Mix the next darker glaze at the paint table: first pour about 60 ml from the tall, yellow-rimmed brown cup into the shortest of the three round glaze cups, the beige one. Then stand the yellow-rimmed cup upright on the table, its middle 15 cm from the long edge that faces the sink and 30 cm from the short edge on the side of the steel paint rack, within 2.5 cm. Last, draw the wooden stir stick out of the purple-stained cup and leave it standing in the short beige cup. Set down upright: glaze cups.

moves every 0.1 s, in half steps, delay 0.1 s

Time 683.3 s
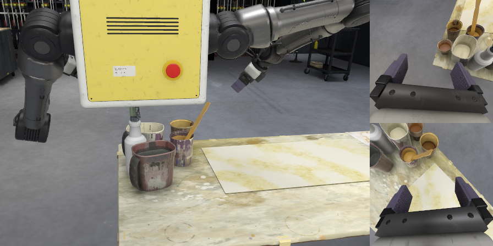C520 R559569561449574543544479587094e623492484 L405563582569550552538536415094e380590494

hold
R500496500 L500496500
R500488500e500488500 L500488500e500488500
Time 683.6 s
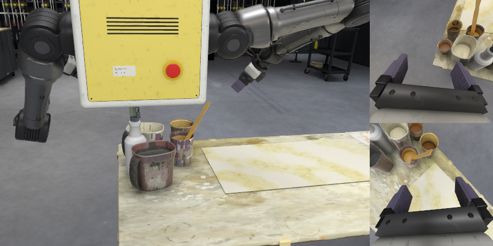C520 R559569561449574543544479587094e623492484 L405563582569550552538536415094e380590494

R500476500e500474500 L500476500e500474500
R500464500e500464500 L500464500e500462500
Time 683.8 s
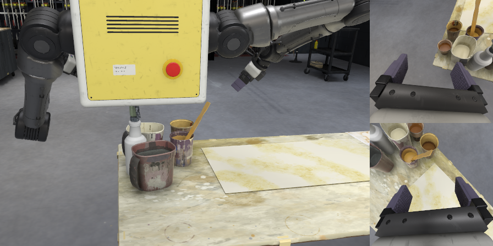C520 R559567561449574543544479587094e623491484 L405561582569550552538536415094e380589494

R500454500e499456498 L500456500e499458503
R500448500e499452496 L500448500e497454505
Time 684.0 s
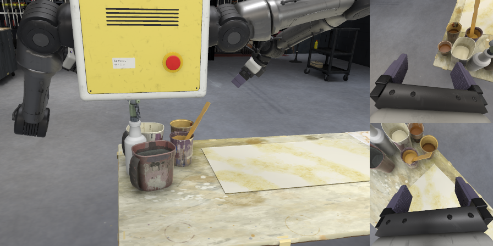C520 R559562561449574543544479587094e623487484 L405557582569550552538536415094e380586494

R500454500e499456498 L500452500e499456503
R500458500e500460500 L500458500e500458500
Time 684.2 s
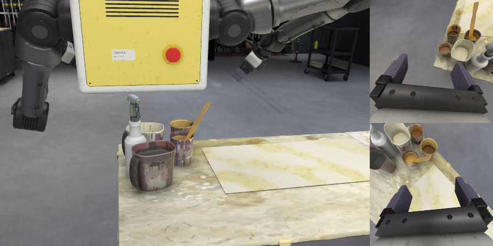C520 R559557561449574543544479587094e623482484 L405551582569550552538536415094e380581494

R500460500e500460500 L500460500e502458499
R500456500e500456500 L500456500e501456502
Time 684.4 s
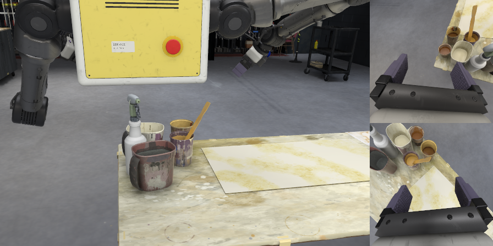C520 R559552561449574543544479587094e623478483 L405547582569550552538536415094e380576494

R500458500e500458500 L500458500e500458500
R500458500e500458500 L500458500e500458500
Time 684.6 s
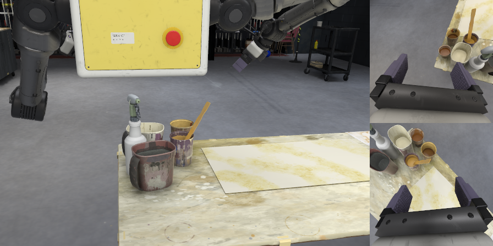C520 R559547561449574543544479587094e623473483 L405542582569550552538536415094e380571495

R500460500e500458500 L500460500e500458500
R500458500e500458500 L500458500e500458500
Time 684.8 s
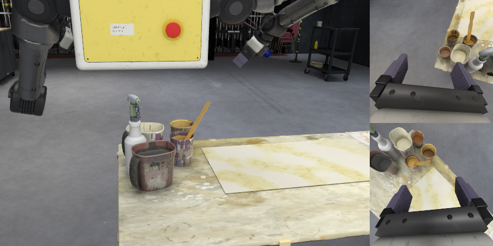C520 R559543561449574543544479587094e623469483 L405538582569550552538536415094e380567495

R500460500e500460500 L500460500e500458500
R500460500e500458500 L500460500e500458500
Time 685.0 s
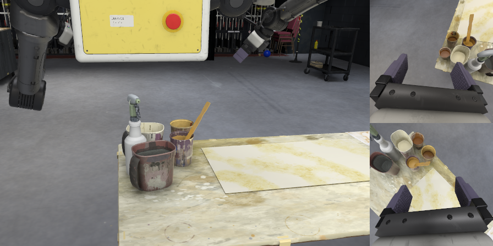C520 R559539561449574543544479587094e623464483 L405533582569550552538536415094e380562495

R500460500e500460500 L500460500e500458500
R500458500e500458500 L500458500e500458500
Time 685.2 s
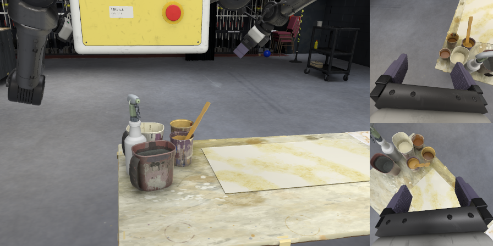C520 R559534561449574543544479587094e623460484 L405529582569550552538536415094e380558495

R500458500e500458500 L500458500e500458500
R500464500e501462502 L500464500e501460497
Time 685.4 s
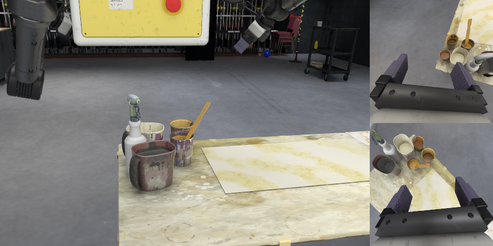C520 R559530561449574543544479587094e623455483 L405525582569550552538536415094e380554494

R500476500e502470506 L500476500e503468495
R500490500 L500490500e503484495
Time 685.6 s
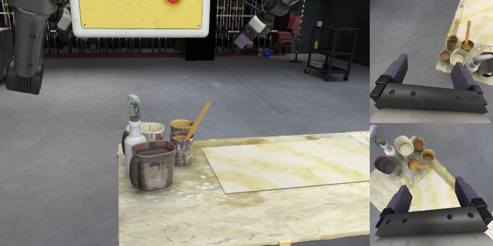C520 R559526561449574543544479587094e623451484 L405521582569550552538536415094e380549494

hold
hold
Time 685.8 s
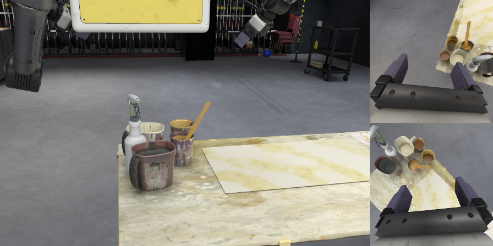C520 R559526561449574543544479587094e623449484 L405520582569550552538536415094e380547494

hold
hold
hold
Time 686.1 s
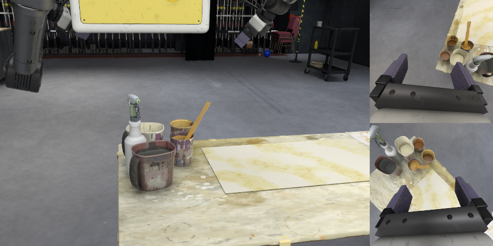C520 R559526561449574543544479587094e623449484 L405520582569550552538536415094e380547494

B507500506
B521500517
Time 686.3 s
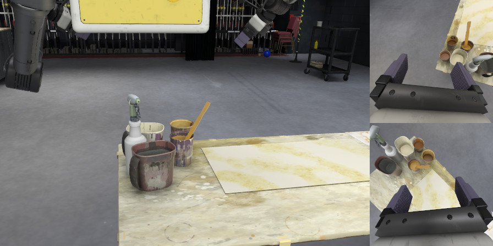C520 R559526561449574543544479587094e623449484 L405521582569550552538536415094e380547494

B537500529
B548499538
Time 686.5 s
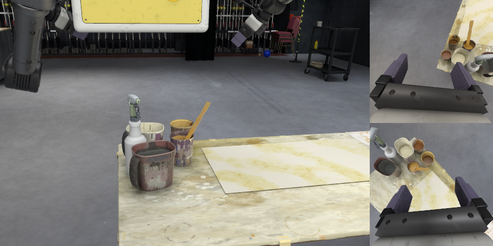C520 R554526569448574542541479589094e622449491 L400521584567550554541535416094e379547495

B552497541
B548496538
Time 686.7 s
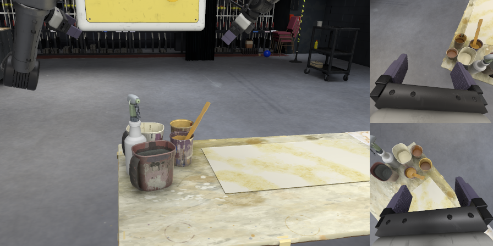C520 R546526584445574539536479591094e618449508 L391520591564550558546536419094e375547500

B537496529
B521497517
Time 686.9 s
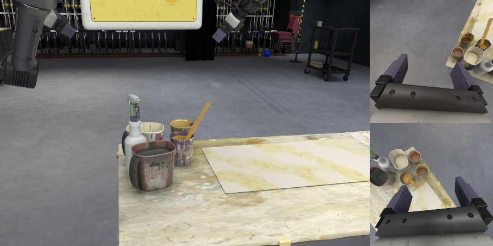C520 R538525598443574536531479593094e614449527 L383520597561550562550536421094e372547504

hold
hold
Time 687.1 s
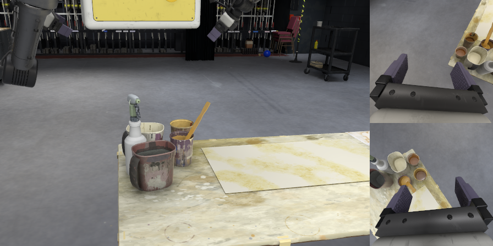C520 R535525604443574534529479593094e611449537 L380520599560550563552536422094e370547507

hold
hold
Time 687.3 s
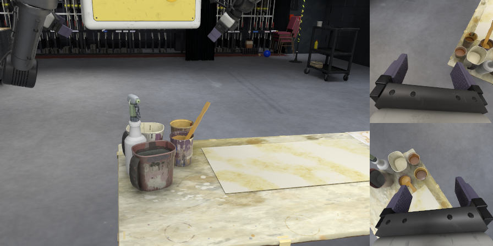C520 R535526602443575534529479593094e611449537 L380521598560550562552535422094e370547507

hold
hold
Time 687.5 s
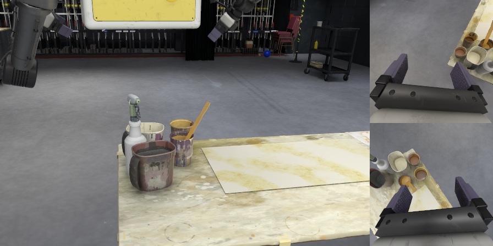C520 R535526602443574534529479593094e611449537 L380520598560550562552536422094e370547507

R501502502
R502506506
R505516513
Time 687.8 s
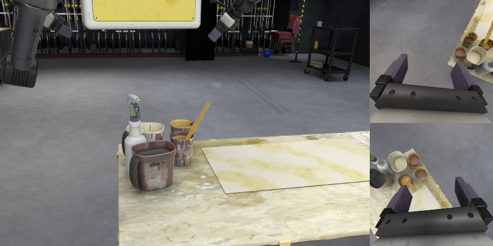C520 R535526602443574534529479593094e611449537 L380520598560550562552536422094e370547507

R505528521498502501500
R508540531499504503500
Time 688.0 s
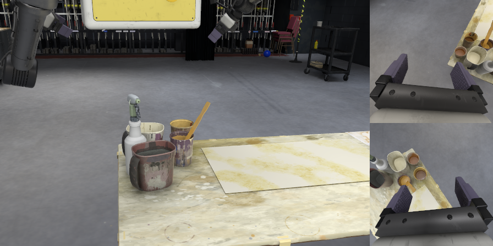C520 R536527604443574534529479593094e612451538 L380520598560550562552536422094e370547507

R508552537499504503500
R510566541496504501500
